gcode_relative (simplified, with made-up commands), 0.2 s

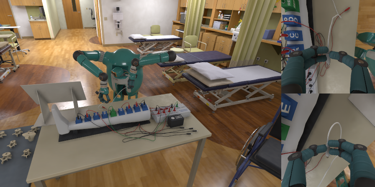R 473 -43 147, 10 -1 -99, -44 -90 -4, 2, tips 0 -11 128, 12 8 129, -12 9 130. L 354 145 252, 11 -22 -97, -90 -43 -1, 2, tips 0 11 128, 12 -8 129, -12 -9 129. Base. Camera 1587 462 912, -86 -15 -49, -18 98 2

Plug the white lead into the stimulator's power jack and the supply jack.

T1 G91 G1 X-6.3 Y-11.1 Z38.3 A-1.1 B-3.0 C12.1 S0.0
T2 G91 G1 X18.1 Y45.8 Z28.1 A-4.2 B-2.2 C2.7 S0.0
